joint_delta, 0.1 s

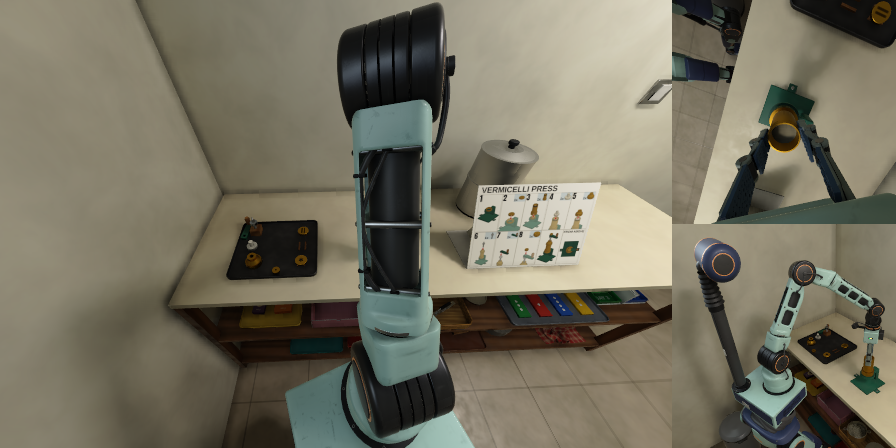R joints 7 26 -33 107 18 52 25, 418 -256 975, 1 -1 -100, 96 28 1, 47. Torso joints 359. Base. Head -22 45. Camera -5 104 1498, 66 -27 -71, -38 -93 0

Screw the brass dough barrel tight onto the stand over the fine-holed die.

R454516439500542509751488 B500500500
